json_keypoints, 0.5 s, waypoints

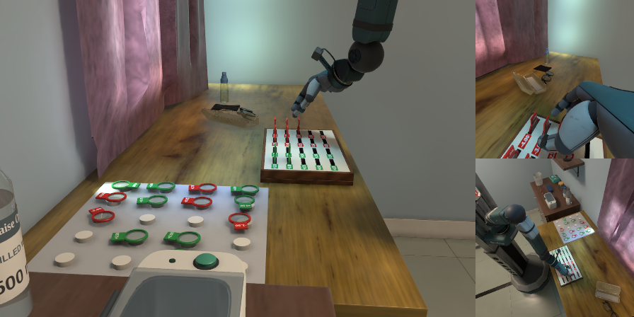R 607 -169 98, 53 29 -80, 52 -85 4, 23, tips 15 20 124, 15 74 125, 6 43 74. Base. Camera 85 833 354, 54 -77 -33, -82 -58 0
{"arm": {"points": [543.5, -203.8, 193.4, 595.9, -150.3, 97.1, 618.6, -187.2, 98.7], "thumb": [14.9, 20.2, 124.5], "index": [15.4, 73.8, 125.2], "middle": [5.8, 43.3, 73.9]}, "base": [0.0, 0.0, 0.000]}

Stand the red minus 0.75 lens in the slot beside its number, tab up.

{"arm": {"points": [549.2, -25.8, 188.8, 586.8, 48.3, 99.3, 620.7, 18.3, 100.1], "thumb": [14.9, 18.7, 124.5], "index": [15.3, 74.7, 125.2], "middle": [5.7, 43.3, 74.1]}}
